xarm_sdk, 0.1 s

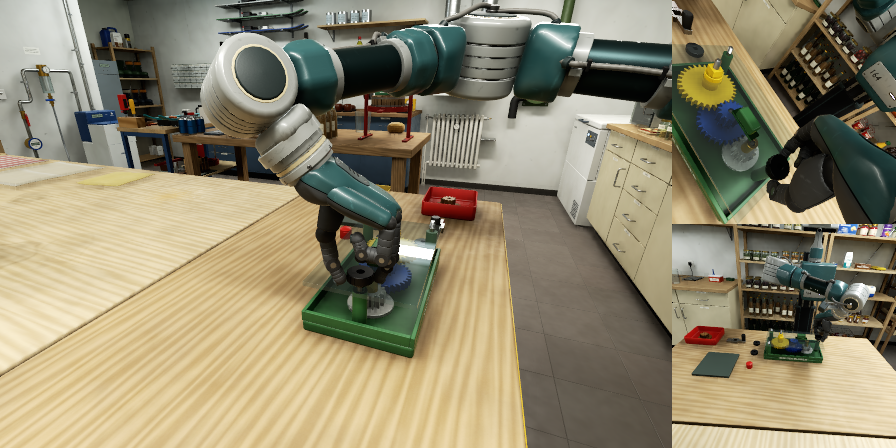R 491 1 91, -1 1 -100, -90 -44 0, 17, tips 16 24 124, 15 70 126, 7 43 74, -10 40 66, -21 39 60. Base. Camera 384 331 290, 35 -86 -37, -93 -38 -1
arm.set_servo_cartesian([490.6, 0.7, 90.6, 180.0, 0.8, -63.9])
arm.set_gripper_position(151)
arm.move_thumb(15.7, 24.4, 124.4)
arm.move_index(15.2, 69.5, 125.6)
arm.move_middle(6.5, 43.5, 74.0)
arm.move_ring(-10.0, 40.4, 65.8)
arm.move_little(-21.1, 39.2, 59.6)
base.move(0.0, 0.0, 0.0)

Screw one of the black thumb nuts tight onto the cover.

arm.set_servo_cartesian([491.4, 0.2, 90.9, 180.2, 0.4, -59.5])
arm.set_gripper_position(104)
arm.move_thumb(14.7, 28.3, 124.4)
arm.move_index(15.2, 65.9, 125.5)
arm.move_middle(6.5, 43.7, 73.7)
arm.move_ring(-10.1, 40.4, 64.9)
arm.move_little(-21.5, 39.4, 59.0)
